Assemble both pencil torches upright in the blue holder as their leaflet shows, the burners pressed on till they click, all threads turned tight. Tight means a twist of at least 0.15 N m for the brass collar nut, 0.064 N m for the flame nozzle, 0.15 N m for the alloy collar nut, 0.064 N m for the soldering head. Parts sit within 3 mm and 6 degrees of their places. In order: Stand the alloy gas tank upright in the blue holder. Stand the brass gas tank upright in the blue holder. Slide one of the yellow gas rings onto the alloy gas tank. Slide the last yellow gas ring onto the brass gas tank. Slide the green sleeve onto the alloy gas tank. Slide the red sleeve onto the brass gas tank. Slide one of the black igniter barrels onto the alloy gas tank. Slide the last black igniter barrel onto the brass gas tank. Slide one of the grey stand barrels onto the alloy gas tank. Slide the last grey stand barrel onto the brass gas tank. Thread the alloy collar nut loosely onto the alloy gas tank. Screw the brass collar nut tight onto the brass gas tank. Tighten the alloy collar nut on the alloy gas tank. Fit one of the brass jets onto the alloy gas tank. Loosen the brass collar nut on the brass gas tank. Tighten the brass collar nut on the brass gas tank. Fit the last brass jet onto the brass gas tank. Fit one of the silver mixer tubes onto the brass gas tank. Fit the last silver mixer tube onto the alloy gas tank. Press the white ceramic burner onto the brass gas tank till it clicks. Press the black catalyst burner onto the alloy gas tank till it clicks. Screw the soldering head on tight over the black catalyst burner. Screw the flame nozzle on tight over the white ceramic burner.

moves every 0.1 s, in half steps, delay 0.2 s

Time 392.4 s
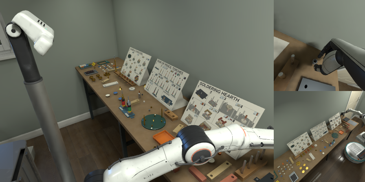C529 R663695404495599511592500539018t521539676i521595678m509561605r486557594l469555585e536614364

hold
hold
R498500499
hold
R498498499
hold
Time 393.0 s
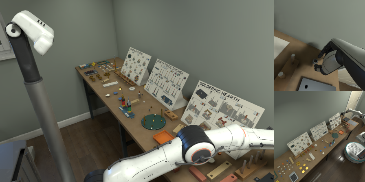C529 R662696404495599511592500539018t521539676i521595678m509561605r486557594l469555585e536614364

hold
hold
hold
R496498501
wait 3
R501510506
R507524511
R504530507
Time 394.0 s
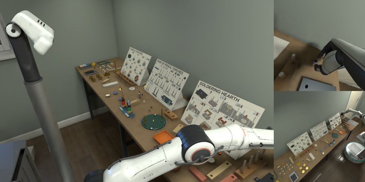C529 R662696404495599511592500539018t521539676i521595678m509561605r486557594l469555585e536614364

R500524502
R498510499501502498500
hold
hold
R498500500
